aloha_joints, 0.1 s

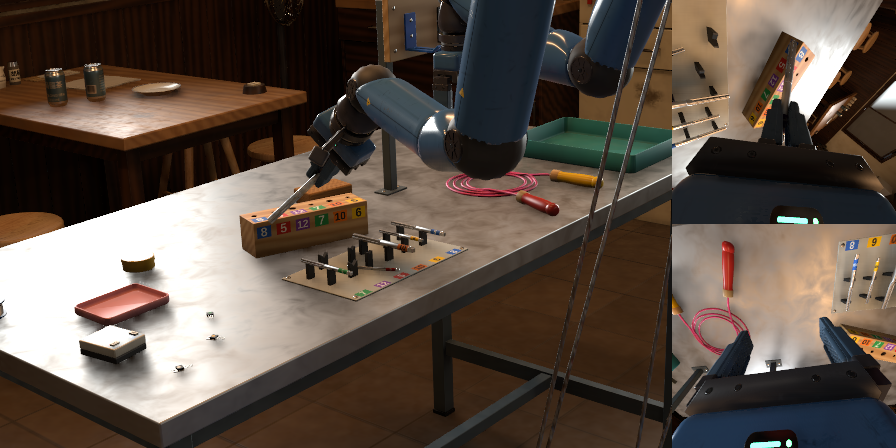R joints 12 19 95 0 -115 -12, 529 -314 185, 0 0 -100, 0 100 0, 94. L joints -27 12 87 -10 -55 -61, 614 -24 146, 68 -19 -71, 73 7 68, 11. Torso joints 796. Camera -536 1305 628, 61 -73 -31, -77 -63 -6
[-0.475, 0.207, 1.515, -0.173, -0.959, -1.063, 0.12, 0.215, 0.340, 1.658, 0.000, -1.998, -0.215, 1.00, 0.796]

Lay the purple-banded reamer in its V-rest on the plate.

[-0.512, 0.104, 1.581, -0.264, -0.942, -1.440, 0.00, 0.215, 0.339, 1.660, 0.000, -1.998, -0.215, 1.00, 0.796]
